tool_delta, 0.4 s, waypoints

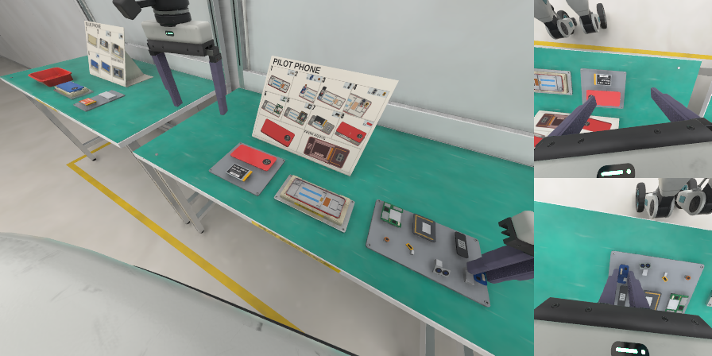R 459 413 97, 0 100 0, -86 0 51, 22. L -178 228 454, 0 100 0, -95 0 31, 128. Base. Camera 463, 0 76 65, 100 0 0

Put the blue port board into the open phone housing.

R497647484501500500498 L500500500 B500500500
